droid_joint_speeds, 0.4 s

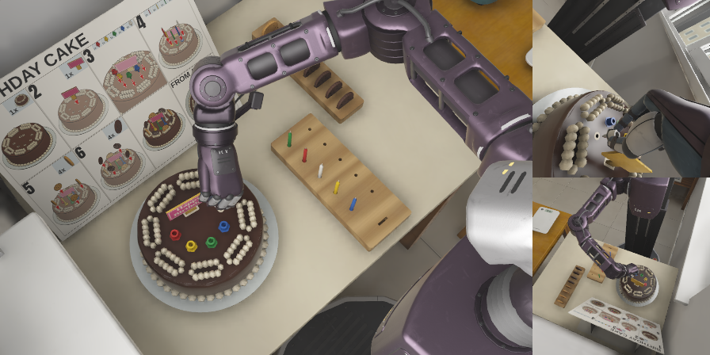R joints 83 23 -100 85 129 -68 -113, 429 34 139, 10 30 -95, -91 41 4, 2, tips 13 28 104, 14 48 105, 6 38 53, -8 35 47, -18 35 43. Torso joints 651. Base. Camera 140 213 991, 28 -28 -92, -72 -70 -1

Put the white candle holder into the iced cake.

[-0.01, -0.01, -0.01, -0.01, -0.02, 0.00, 0.01, 1.00, 0.000, 0.000, 0.000, 0.000, 0.000, 0.000, 0.000, 0.000, 0.000, 0.000, 0.000, 0.000, 0.000, 0.000, 0.000, 0.000, 0.000, 0.000, 0.000]
